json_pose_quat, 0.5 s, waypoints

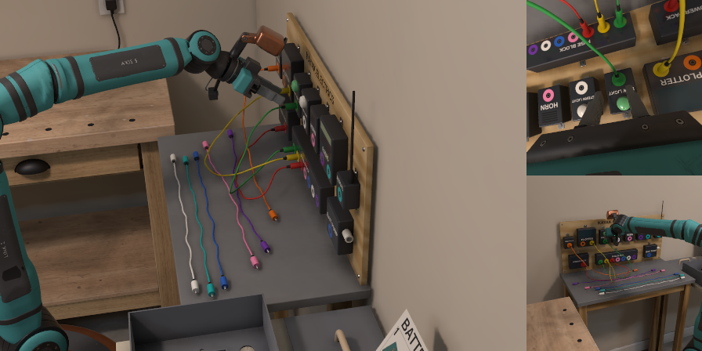R 650 361 241, 81 14 -57, -17 98 0, 41. Camera 698 -1391 1088, -4 85 -52, 100 3 -3
{"arm": {"position": [0.650, 0.361, 0.241], "rotation": [0.459, -0.078, 0.884, 0.040], "gripper": 0.041}}

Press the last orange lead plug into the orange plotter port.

{"arm": {"position": [0.622, 0.251, 0.233], "rotation": [0.457, 0.106, 0.881, -0.054]}}
